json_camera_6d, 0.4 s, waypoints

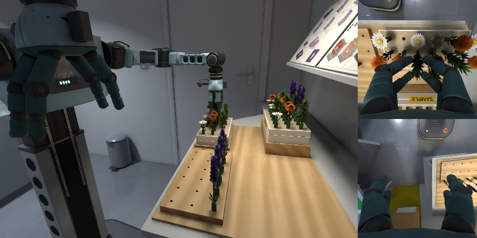R -148 -10 270, 6 95 31, 42 -31 85, 112, tips 19 -66 131, 19 66 131, -19 66 131, -19 -66 131. L 181 -59 903, 7 95 31, 33 -32 89, 16, tips 19 17 130, 19 -16 130, -19 -15 130, -19 15 130. Base. Camera 413, -6 -95 -32
{"right": {"position": [-0.148, -0.010, 0.270], "rotation": [-0.907, -0.078, 0.413, 0.416, -0.311, 0.855], "gripper": 0.112, "thumb": [0.019, -0.066, 0.131], "index": [0.019, 0.066, 0.131], "middle": [-0.019, 0.066, 0.131], "ring": [-0.019, -0.066, 0.131]}, "left": {"position": [0.181, -0.059, 0.903], "rotation": [-0.941, -0.046, 0.335, 0.332, -0.318, 0.888], "gripper": 0.016, "thumb": [0.019, 0.017, 0.130], "index": [0.019, -0.016, 0.130], "middle": [-0.019, -0.015, 0.130], "ring": [-0.019, 0.015, 0.130]}, "base": [0.000, 0.000, 0.000]}

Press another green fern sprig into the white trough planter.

{"right": {"position": [-0.148, -0.010, 0.269], "rotation": [-0.907, -0.078, 0.413, 0.416, -0.312, 0.854], "gripper": 0.112, "thumb": [0.019, -0.066, 0.131], "index": [0.019, 0.066, 0.131], "middle": [-0.019, 0.066, 0.131], "ring": [-0.019, -0.066, 0.131]}, "left": {"position": [0.181, -0.042, 0.908], "rotation": [-0.941, -0.046, 0.336, 0.332, -0.319, 0.888], "gripper": 0.002, "thumb": [0.019, 0.012, 0.129], "index": [0.019, -0.007, 0.127], "middle": [-0.019, -0.007, 0.127], "ring": [-0.019, 0.007, 0.127]}, "base": [0.000, 0.000, 0.000]}
